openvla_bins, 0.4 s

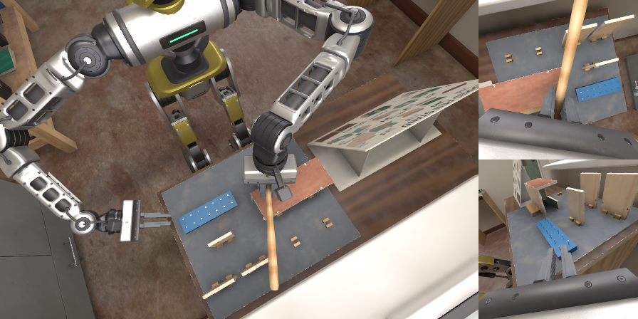R -217 179 732, 93 5 36, 8 94 -34, 12. L 70 82 608, 6 62 78, -100 4 4, 12. Base. Camera 806, -6 -34 -94

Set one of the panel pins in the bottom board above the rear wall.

131 131 137 127 127 128 28 128 128 128 128 128 128 0 128 128 128
